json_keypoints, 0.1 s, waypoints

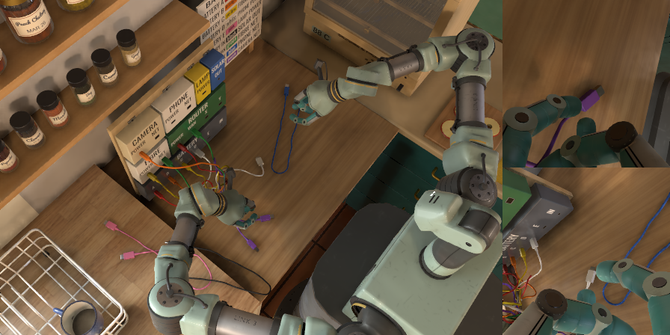R 521 -240 189, 58 28 -77, -69 -33 -64, 28, tips 0 29 102, 17 9 147, -16 9 147. L 443 20 53, -34 -55 -76, -40 -65 64, 21, tips 0 -28 100, 12 -7 147, -12 -7 147. Base. Camera 148 435 1333, 27 -36 -89, -77 -64 2
{"right": {"points": [451.3, -273.4, 281.3, 537.5, -232.0, 205.0, 504.2, -247.9, 173.9], "thumb": [0.0, 28.6, 102.3], "index": [16.7, 9.4, 146.7], "middle": [-16.2, 9.3, 146.9]}, "left": {"points": [484.6, 85.3, 144.2, 435.3, 6.5, 65.7, 451.7, 33.0, 39.4], "thumb": [0.0, -27.8, 100.2], "index": [11.9, -6.6, 147.0], "middle": [-11.9, -6.8, 146.6]}, "base": [0.0, 0.0, 0.000]}

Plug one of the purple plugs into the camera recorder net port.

{"right": {"points": [450.6, -274.0, 280.8, 537.1, -232.3, 204.9, 503.7, -248.2, 173.6], "thumb": [0.0, 28.7, 102.2], "index": [16.7, 9.2, 146.8], "middle": [-16.2, 9.5, 146.9]}, "left": {"points": [476.7, 82.7, 120.4, 420.7, 8.2, 42.0, 439.4, 33.6, 15.4], "thumb": [0.0, -28.9, 102.4], "index": [11.6, -5.7, 146.8], "middle": [-11.9, -6.9, 146.6]}, "base": [0.5, 0.0, -0.001]}
